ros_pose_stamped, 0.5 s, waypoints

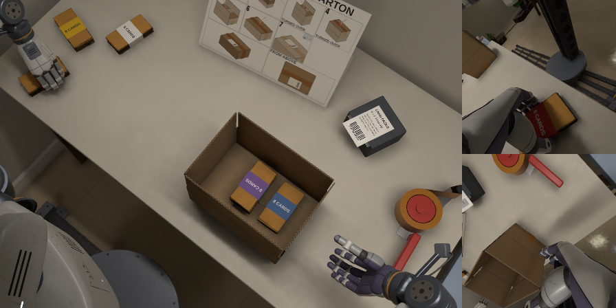R 555 -327 247, -21 96 -21, 5 -20 -98, 96, tips 15 -12 123, 21 105 125, 4 106 126, -13 107 122, -28 104 102. L 314 571 20, 1 11 -99, 10 99 11, 61, tips 16 -9 125, 21 -84 126, 4 -84 125, -13 -83 122, -27 -83 109. Base. Camera 273 -303 1317, 22 25 -94, 76 -65 0
right_pose: {position: {x: 0.5547, y: -0.3267, z: 0.2469}, orientation: {x: -0.772, y: -0.083, z: 0.065, w: 0.627}}
right_gripper: {position: 0.0960}
right_thumb: {thumb_x: 0.0148, thumb_y: -0.0123, thumb_z: 0.1227}
right_index: {index_x: 0.0213, index_y: 0.1045, index_z: 0.1246}
right_middle: {middle_x: 0.0040, middle_y: 0.1059, middle_z: 0.1255}
right_ring: {ring_x: -0.0126, ring_y: 0.1068, ring_z: 0.1217}
right_little: {little_x: -0.0277, little_y: 0.1041, little_z: 0.1024}
left_pose: {position: {x: 0.3139, y: 0.5706, z: 0.0198}, orientation: {x: 0.051, y: 0.997, z: 0.053, w: 0.001}}
left_gripper: {position: 0.0607}
left_thumb: {thumb_x: 0.0156, thumb_y: -0.0087, thumb_z: 0.1248}
left_index: {index_x: 0.0208, index_y: -0.0843, index_z: 0.1257}
left_middle: {middle_x: 0.0043, middle_y: -0.0844, middle_z: 0.1253}
left_ring: {ring_x: -0.0127, ring_y: -0.0832, ring_z: 0.1217}
left_little: {little_x: -0.0272, little_y: -0.0834, little_z: 0.1090}
base: {forward: 0.0000, left: 0.0000, turn_left: 0.000}

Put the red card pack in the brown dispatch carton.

right_pose: {position: {x: 0.5546, y: -0.3266, z: 0.2471}, orientation: {x: -0.772, y: -0.083, z: 0.065, w: 0.627}}
right_thumb: {thumb_x: 0.0152, thumb_y: -0.0124, thumb_z: 0.1230}
right_index: {index_x: 0.0213, index_y: 0.1058, index_z: 0.1245}
right_middle: {middle_x: 0.0041, middle_y: 0.1062, middle_z: 0.1255}
right_ring: {ring_x: -0.0125, ring_y: 0.1070, ring_z: 0.1216}
right_little: {little_x: -0.0277, little_y: 0.1038, little_z: 0.1026}
left_pose: {position: {x: 0.3437, y: 0.4904, z: 0.0928}, orientation: {x: 0.035, y: 0.998, z: 0.053, w: 0.001}}
left_gripper: {position: 0.0441}
left_thumb: {thumb_x: 0.0148, thumb_y: -0.0236, thumb_z: 0.1237}
left_index: {index_x: 0.0208, index_y: -0.0763, index_z: 0.1257}
left_middle: {middle_x: 0.0043, middle_y: -0.0784, middle_z: 0.1253}
left_ring: {ring_x: -0.0126, ring_y: -0.0815, ring_z: 0.1217}
left_little: {little_x: -0.0272, little_y: -0.0793, little_z: 0.1090}
base: {forward: 0.0000, left: -0.0001, turn_left: 0.000}
